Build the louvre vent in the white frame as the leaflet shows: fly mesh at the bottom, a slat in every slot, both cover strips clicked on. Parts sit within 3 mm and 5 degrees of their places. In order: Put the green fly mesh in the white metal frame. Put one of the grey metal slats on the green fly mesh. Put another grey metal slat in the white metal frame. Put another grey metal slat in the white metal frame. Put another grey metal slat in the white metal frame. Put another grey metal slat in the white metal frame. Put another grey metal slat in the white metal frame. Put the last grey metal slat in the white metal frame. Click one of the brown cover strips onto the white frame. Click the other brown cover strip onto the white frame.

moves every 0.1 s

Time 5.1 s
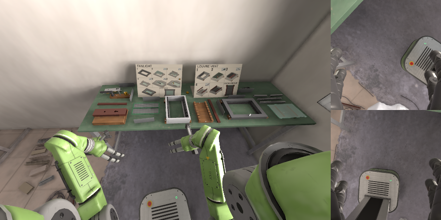C549 R526653314478593529595513529126t518426647i518574647m482574647r482426647e552635231 L429653309530591530569501428126t518574647i518426647m482426647r482574647e450631234

Lt500499500i500501500m500501500r500499500
L499499500500500501500t500494500i500506500m500506500r500494500
L497499502501501503500t500488500i500512500m500512500r500488500
L493499505502503506500t500489500i500512500m500512500r500488500
L489498508502505509500t500491500i500511500m500511500r500489500
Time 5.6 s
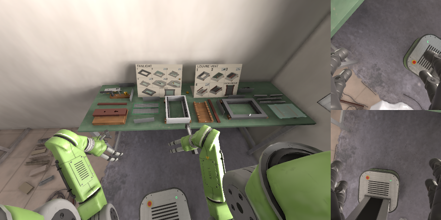C549 R526653314478593529595513529126t518426647i518574647m482574647r482426647e552635231 L427653310526592530568505427110t518563647i518437647m482437647r482563647e449631234

L485497511502506513500t500494500i500511500m500511500r500489500
L482496513503507516500t500495500i500511500m500511500r500489500
L480497515503508517500t500495500i500511500m500511500r500489500
L478497516502508518500t500493500i500511500m500511500r500489500
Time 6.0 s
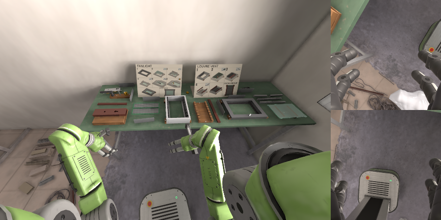C549 R526653314478593529595513529126t518426647i518574647m482574647r482426647e552635231 L419652315510594531557521420090t518556647i518450647m482450647r482550647e447631238

L477500517502509518500t500492500i500511500m500511500r500489500
L475503518502510517500t500491500i500512500m500512500r500488500
L472506520501512516500t500491500i500512500m500512500r500488500
L470510521500513515500t500491500i500512500m500512500r500488500
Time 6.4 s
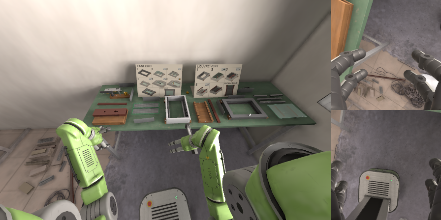C549 R526653314478593529595513529126t518426647i518574647m482574647r482426647e552635231 L408653323491594533538534414065t518545647i518464647m482464647r482536647e445632243

L471512520500512513500t500492500i500512500m500512500r500488500
L474512517500511510500t500490500i500513500m500513500r500487500
L480509513500509508500t500488500i500513500m500513500r500487500
L487506508500506506500t500488500i500506500m500506500r500494500
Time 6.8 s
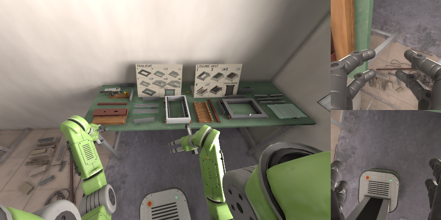C549 R526653314478593529595513529126t518426647i518574647m482574647r482426647e552635231 L397658331483593534518537409039t518533647i518478647m482478647r482522647e442634249

R501499498 L494503504500503503500t500487500i500505500m500505500r500495500
L498500501t500493499i500502499m500502499r500498499
Lt500492497i500515495m500515495r500485495
Lt500497500i500501500m500501500r500499500
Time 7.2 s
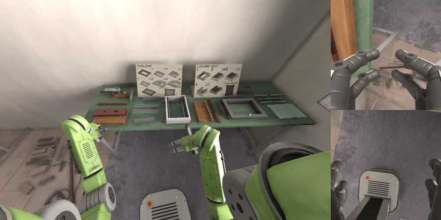C549 R526653314478593529595513529126t518426647i518574647m482574647r482426647e552635231 L395659332481592534514537408019t518520646i518485646m482485646r482515646e441634250

Lt500495499i500506498m500506498r500494498
Lt500487496i500514494m500514494r500486494
Lt500501501i500497501m500497501r500503501
L501499498t500503502i500492503m500492503r500508503
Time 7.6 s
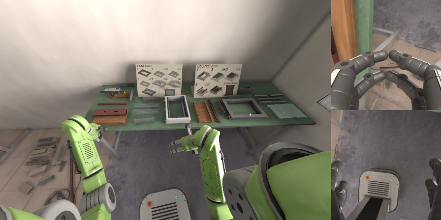C549 R526653314478593529595513529126t518426647i518574647m482574647r482426647e552635231 L395659332481592534514537408000t518511644i518495642m482493643r482507643e441634250

Li500488504
hold
hold
Lm500499500r500501500 B501499500
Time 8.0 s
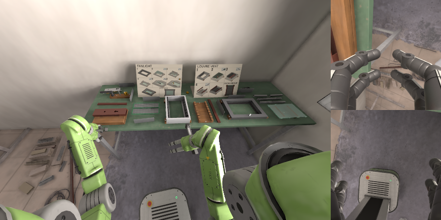C549 R526653314478593529595513529126t518426647i518574647m482574647r482426647e552635231 L395659332481592534514537408017t518517647i518484646m482484647r482516647e441634250

Lr500501500 B505496498
B513489495
B522480492
B530472490
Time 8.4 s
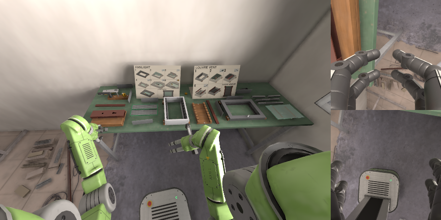C549 R527653315479593530595512529126t518426647i518574647m482574647r482426647e553635233 L396659333482592535515538408018t518517647i518483646m482483647r482517647e443634252

L504500505499500501500 B537466487
B543461485
B547458484
B549455483
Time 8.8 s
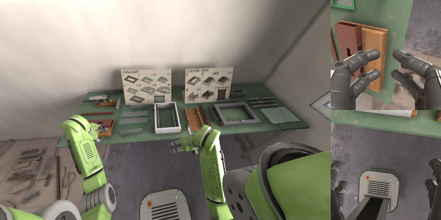C549 R526653314478593529595513529126t518426647i518574647m482574647r482426647e554635234 L396659332481592534514537408018t518517647i518483646m482483647r482517647e443634253

B550454482
B549454482
B547457483
B544460485
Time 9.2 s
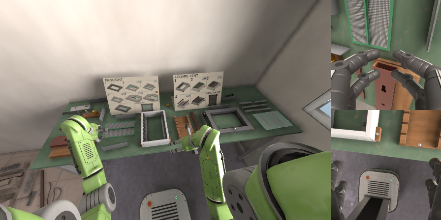C550 R526653313478593529595513529126t518426647i518574647m482574647r482426647e554635233 L395659332481592534514537408018t518517647i518483646m482483647r482517647e443634252

B539465486
B532471489
B524478491
B516486495
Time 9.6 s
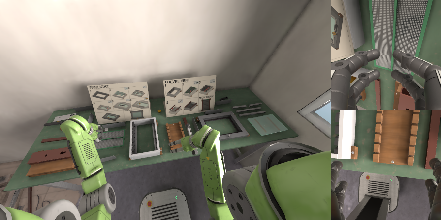C550 R526653313478593529595513529126t518426647i518574647m482574647r482426647e552635230 L395659331481592534514537408018t518517647i518483646m482483647r482517647e441634249

hold
hold
hold
hold
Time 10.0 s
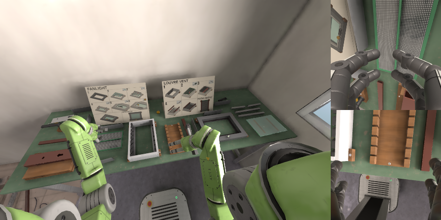C549 R526653313478593529595513529126t518426647i518574647m482574647r482426647e552635230 L395659332481592534514537408018t518517647i518483646m482483647r482517647e441634249

hold
hold
L502500501
hold
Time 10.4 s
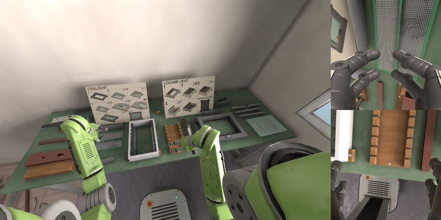C550 R526653313478593529595513529126t518426647i518574647m482574647r482426647e551635230 L395659332481592534514537408018t518517647i518483646m482483647r482517647e441634249

hold
hold
L500499499499500499500
L500500500496500498500
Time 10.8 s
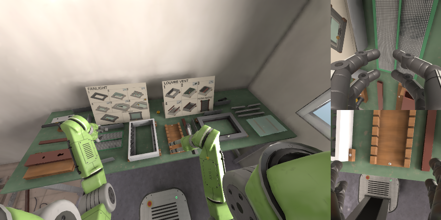C549 R526653314478593529595513529126t518426647i518574647m482574647r482426647e552635231 L395659332482592534514536408018t518517647i518483646m482483647r482517647e441634250

L500501501493500496500
L500501502490500495500
L499502502487500493500
L499503502486501492500
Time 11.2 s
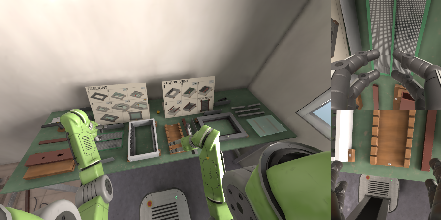C549 R526653314478593529595513529126t518426647i518574647m482574647r482426647e552635231 L395660332487596523516525405018t518517647i518483646m482483647r482517647e437629257

L498506502486500492500
L499511501488500493500
L500518501491500495500
L500523500494500497500
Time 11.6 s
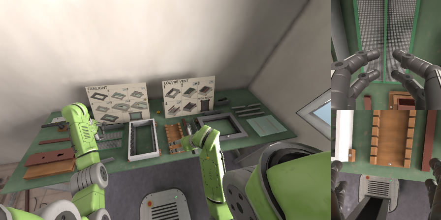C549 R526653313478593529595513529126t518426647i518574647m482574647r482426647e552635230 L395665333499600503518503402018t518517647i518483646m482483647r482517647e432623266

L501525499
L501523499
L501517499
L500510499
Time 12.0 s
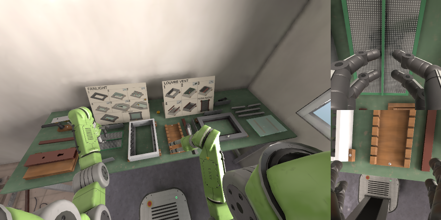C549 R526653313478593529595513529126t518426647i518574647m482574647r482426647e552635230 L395675333500600500518500402018t518517647i518483646m482483647r482517647e432626266

L500505499
hold
hold
hold
L500500501
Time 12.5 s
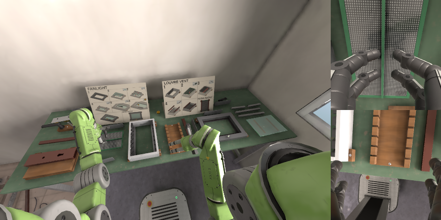C549 R526653313478593529595513529126t518426647i518574647m482574647r482426647e552635230 L395676333500600500518500402018t518517647i518483646m482483647r482517647e432627266

L500503502
L500507503
L500510503500501499500
L500512501
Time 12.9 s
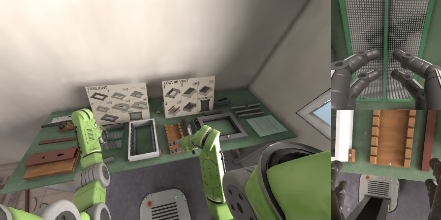C549 R526653313478593529595513529126t518426647i518574647m482574647r482426647e552635230 L395679334500600500517500401018t518517647i518483646m482483647r482517647e431628267

L500513500500500500500t500497500i500502500m500503500r500497500
L501510499t500495500i500504500m500505500r500495500
L501506499t500495500i500504500r500495500
Lt500495500i500504500m500505500r500495500
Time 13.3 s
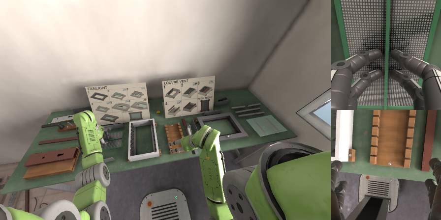C549 R526653313478593529595513529126t518426647i518574647m482574647r482426647e552635230 L394683334500600500517500401012t518514647i518486646m482486647r482514647e431629267

Lt500495500i500505500m500505500r500495500
Lt500495500m500505500r500495500
L500503499t500495500i500505500m500505500r500495500
L500502499t500500499i500505500m500500499r500499500
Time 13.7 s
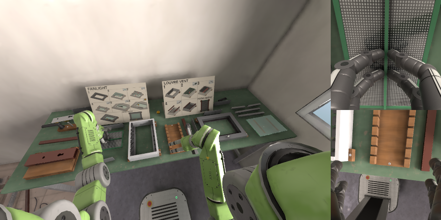C549 R526653314478593529595513529126t518426647i518574647m482574647r482426647e552635231 L394683335500600500517500401002t518508647i518490647m482491647r482509647e431629268

L500500499t500497498i500504498m500504498r500496498
L501496499t500494497i500509496m500509496r500491496
L501486498t500490496i500513493m500514494r500486493
L501474498i500512494
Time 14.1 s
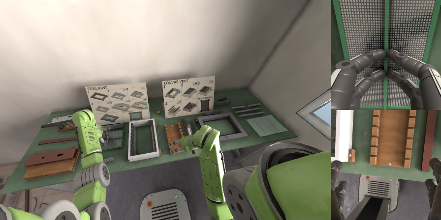C550 R526653313478593529595513529126t518426647i518574647m482574647r482426647e552635230 L395680334500600500517500401000t518508646i518492646m482492646r482508646e432629267

L502464498501501500500r500487494
L504458498501502500500
L509459496501505500500
L515464494502509500500
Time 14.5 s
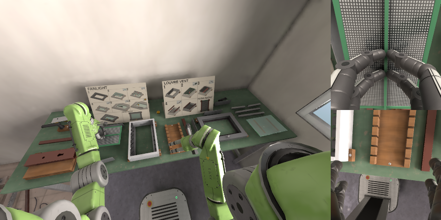C549 R526653313478593529595513529126t518426647i518574647m482574647r482426647e552635230 L397664333500600503512503401000t518508646i518492646m482492646r482508646e432623267

L521473490503513501500
Re500501500 L526480488504516501500e515493481
L530486488504518501500
L531490490504519501500
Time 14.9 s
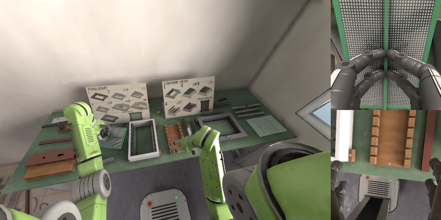C549 R526654313478593529595513529126t518426647i518574647m482574647r482426647e552636231 L408657329499600509488509401000t518508646i518492646m482492646r482508646e438621259

L531493493503520501500
L530494497502520501500
L530496501501520500500
L529498503501520500500
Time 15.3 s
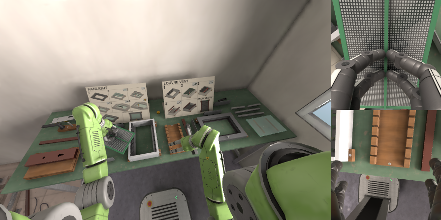C549 R526654314478593529595513529126t518426647i518574647m482574647r482426647e552636231 L420655329501599512460512409000t518508646i518492646m482492646r482508646e443622254

L529498504501520499500
L529498503501520499500
L529498503501520500500
L529498504501520500500
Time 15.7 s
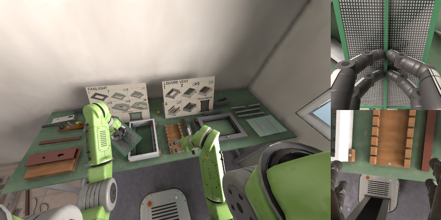C549 R526654314478593529595513529126t518426647i518574647m482574647r482426647e552636231 L431654331504599513438513422000t518508646i518492646m482492646r482508646e446621253

L529498504501520499500
L529499504501519499500
L529500505501519499500
L528502505501520499500
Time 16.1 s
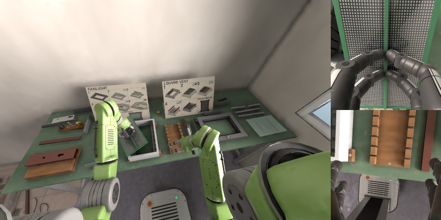C549 R526654314478593529595513529126t518426647i518574647m482574647r482426647e552636231 L445654333509599512417514446000t518508646i518492646m482492646r482508646e448620254

L527504505500520498500
L527506505498519498500
Re500501500 L526508505498518497500e504495509
L524510504499516497500
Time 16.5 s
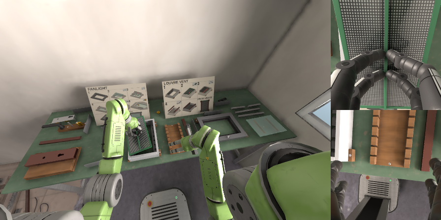C549 R526654313478593529595513529126t518426647i518574647m482574647r482426647e552636231 L456658336515599506406516470000t518508646i518492646m482492646r482508646e450619258

L519511503499513497500
L514511502500510498500
L508509501
L504508499500502499500
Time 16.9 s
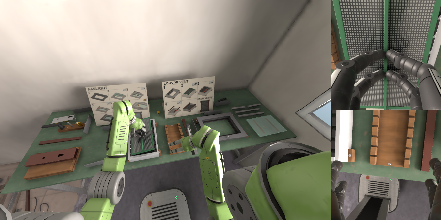C549 R526654313478593529595513529126t518426647i518574647m482574647r482426647e552636231 L462662337517598504403518482000t518508646i518492646m482492646r482508646e451620260

L502504499
hold
hold
hold
L500500499
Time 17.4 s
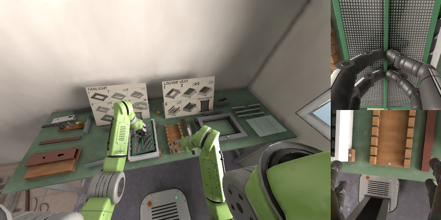C549 R526654313478593529595513529126t518426647i518574647m482574647r482426647e552636231 L462663337518598503403518482000t518508646i518492646m482492646r482508646e451621260

L499501499501500500500
L499502499501501500500
L500504499
L500506499
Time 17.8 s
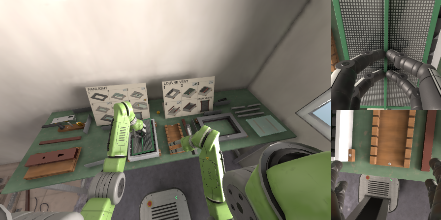C549 R526654313478593529595513529126t518426647i518574647m482574647r482426647e552636231 L462665337518598504403518483000t518508646i518492646m482492646r482508646e451622260

L500509499501500499500
L500512499
L500514499
L500513499i500513494m500512495
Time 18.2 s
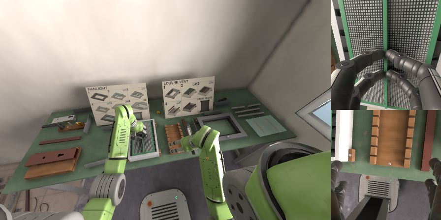C549 R526654313478593529595513529126t518426647i518574647m482574647r482426647e552636231 L462669337519598504403519483000t519507646i518491646m482492646r482508646e451624259

L500515499500500501500
L501516499499500504500m500510495
L502515499499500507500t500493497m500511495
L502515499499500509500
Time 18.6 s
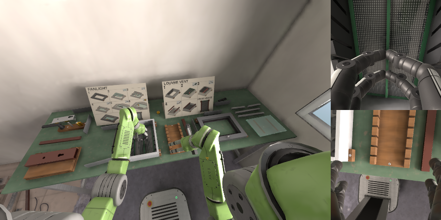C549 R526654313478593529595513529126t518426647i518574647m482574647r482426647e552636231 L462676337513599503402514483000t518505645i518494645m482494645r482506645e452626259

L502515500499500510500
L502514500499500508500
L502512499499500505500
L501508499t500496498i500506497m500507497r500493497
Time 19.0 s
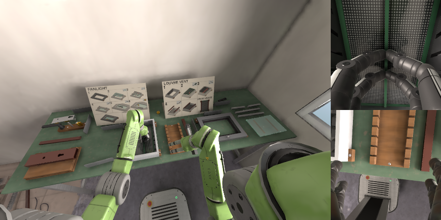C549 R526654313478593529595513529126t518426647i518574647m482574647r482426647e551636231 L462682337502600501402502483000t518505645i518494645m482494645r482506645e453627261

L500505499t500500499i500501499m500502499r500498499
Lt500496498i500506497m500506497r500494497
Lt500496499i500506498m500506498r500494498
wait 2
L500503498r500495499
L500501498t500499499i500504499m500504498r500497499
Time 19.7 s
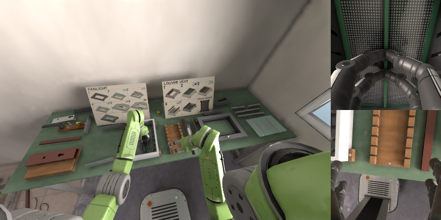C549 R526654314478593529595513529126t518426647i518574647m482574647r482426647e551636231 L462682338502600501401502483000t518505646i518493645m482493646r482505645e454628261

L500499498t500503500i500499500m500499500r500502501
L500495498t500505501i500496501m500496501r500505502
L500485498t500509501i500492501m500492501r500509501
L499475499i500493501
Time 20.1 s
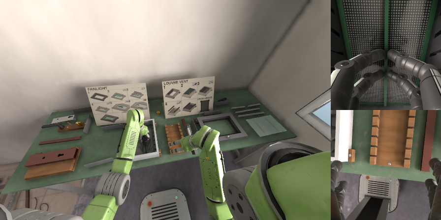C549 R526654313478593529595513529126t518426647i518574647m482574647r482426647e551636231 L462680337502600501401502483005t518511646i518490646m482490646r482510646e454627260

L498467499501501501500r500505500
L497464500502503501500i500497500
L494466501504505501500t500502500i500497500m500497500r500503500
L489471502506507501500
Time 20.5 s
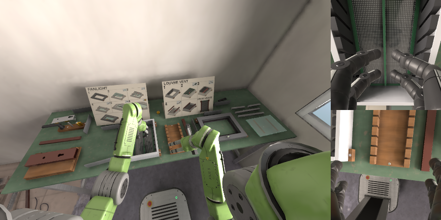C549 R526654313478593529595513529126t518426647i518574647m482574647r482426647e551636231 L461667337501600503401502486014t518515647i518485647m482485647r482515646e453622260

L485479503509511502500
L482487504511513503500
L481492505512514503500
L480493505513514504500
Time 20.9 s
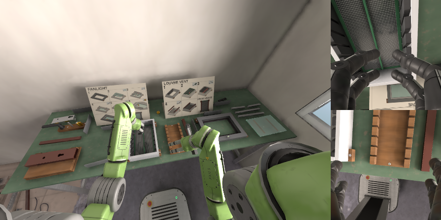C549 R526654313478593529595513529126t518426647i518574647m482574647r482426647e551636231 L455660340500599517400499502017t518517647i518483647m482483647r482517646e452623255

L479494505512515505500
L479495505511515506500
L479496506509515507500
L478496507507515508500
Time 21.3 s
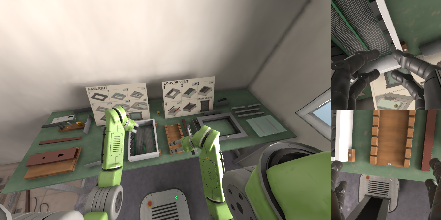C549 R526654314478593529595513529126t518426647i518574647m482574647r482426647e552636231 L445657343498594535404488526017t518517647i518483647m482483647r482517646e450626250

L476498507504516509500
L475499508502517510500
L475499508501517510500
L474499508500517510500
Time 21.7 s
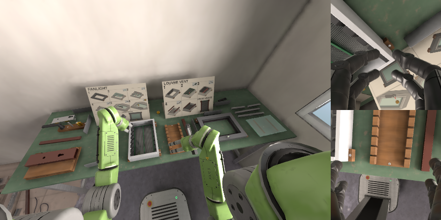C549 R526654314478593529595513529126t518426647i518574647m482574647r482426647e552636231 L436657347495592539414477545017t518517647i518483647m482483647r482517646e448625251

L474499508500517510500
L475499508499516510500
L475500508499516511500
L475502508498516512500
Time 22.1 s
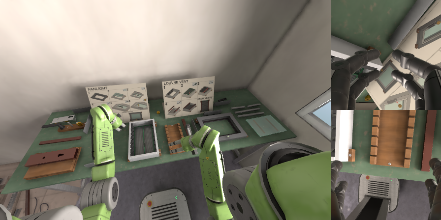C549 R526654314478593529595513529126t518426647i518574647m482574647r482426647e552636231 L423657351491592539434465567017t518517647i518483647m482483647r482517646e445624255

L476504508498516512500
L477504508497515512500
L477506507497515513500
L477507507497514513500
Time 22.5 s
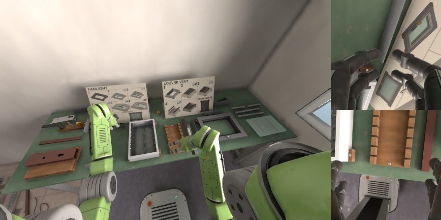C549 R526654313478593529595513529126t518426647i518574647m482574647r482426647e552636231 L413659354484591538458459581018t518517647i518483647m482483647r482517646e443623259

L478509508497513512500
L481511509497512510500
L484513508497509508500
L488513507498506506500
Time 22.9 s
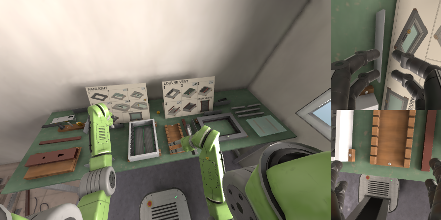C549 R526654313478593529595513529126t518426647i518574647m482574647r482426647e552636231 L404664358477590536479459589018t518517647i518483647m482483647r482517646e441622263

L492511505
L496509503500501501500
hold
hold
